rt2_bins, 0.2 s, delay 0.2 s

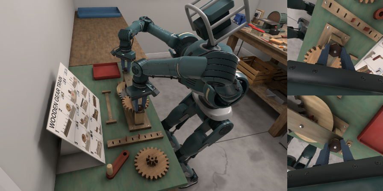R 410 -222 129, 0 0 -100, 68 -73 0, 30. L 409 127 130, 0 1 -100, 96 28 0, 29. Base. Camera 569 712 694, -22 -74 -63, -97 25 4

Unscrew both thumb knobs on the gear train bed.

0 128 128 128 129 128 128 212 128 128 128 128 128 129 212 128 128 128
